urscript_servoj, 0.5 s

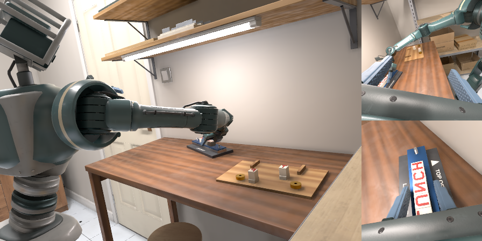R joints 73 39 -82 52 -53 46 -65, 677 -229 943, 45 64 -62, 82 -58 1, 46. L joints 54 32 -21 93 -55 89 -73, 444 104 1213, -23 -95 -20, -85 29 -43, 110. Torso joints 428. Base. Camera -405 -747 1266, 85 51 -17, 49 -86 -15
servoj([1.2713, 0.6834, -1.4374, 0.9147, -0.9215, 0.8084, -1.1272]) # right
rq_move(148) # right
servoj([0.9452, 0.5648, -0.3626, 1.6156, -0.9669, 1.5448, -1.2694]) # left
rq_move(0) # left
set_torso([0.428])
set_base([0.000, 0.000, 0.0000])

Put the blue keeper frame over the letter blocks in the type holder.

servoj([1.2712, 0.6857, -1.4368, 0.9184, -0.9220, 0.8075, -1.1255]) # right
rq_move(119) # right
set_base([0.000, 0.000, 0.0001])
